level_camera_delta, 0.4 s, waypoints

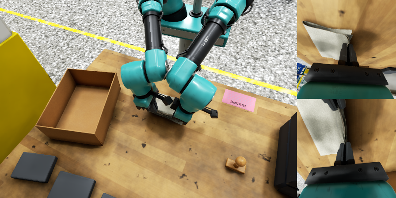R -18 631 401, 26 96 -7, -39 4 -92, 3. L 79 629 359, -24 96 13, -39 3 -92, 3. Camera 671, -4 82 58, 100 5 0

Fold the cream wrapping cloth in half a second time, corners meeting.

R513463528496500501497 L512459527497500502502
